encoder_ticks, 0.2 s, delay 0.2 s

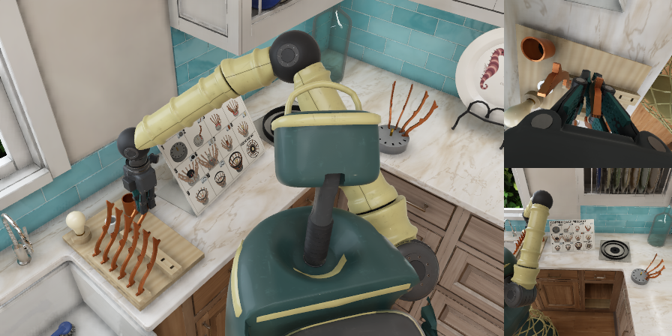R joints 135 -14 57 96 -38 -53 133, 548 320 151, 0 1 -100, -83 -56 0, 5. Torso joints 674. Base. Camera -445 258 1143, 72 -19 -66, -24 -97 1
3586,1892,2691,3140,1614,1445,3558,5,674,0,0,2048

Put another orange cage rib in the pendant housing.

3604,1911,2715,3129,1625,1405,3551,0,674,0,0,2048
